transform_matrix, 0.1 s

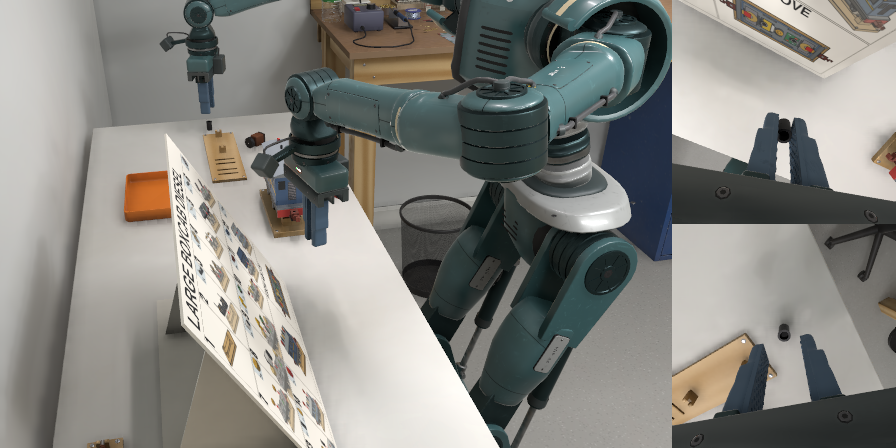R 522 -532 910, 0 -1 -100, -31 -95 1, 30. L 425 163 958, 0 0 -100, 24 -97 0, 12. Base. Camera 610 1044 1485, -21 -84 -49, -97 24 0
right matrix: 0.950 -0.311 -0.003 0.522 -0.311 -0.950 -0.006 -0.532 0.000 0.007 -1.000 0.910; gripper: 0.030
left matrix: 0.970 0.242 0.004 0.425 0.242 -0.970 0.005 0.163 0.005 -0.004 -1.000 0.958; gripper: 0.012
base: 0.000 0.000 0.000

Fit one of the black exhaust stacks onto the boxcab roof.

right matrix: 0.950 -0.311 -0.003 0.522 -0.312 -0.950 -0.006 -0.532 -0.001 0.006 -1.000 0.910
left matrix: 0.839 0.544 0.002 0.428 0.544 -0.839 0.006 0.110 0.005 -0.004 -1.000 0.974; gripper: 0.000
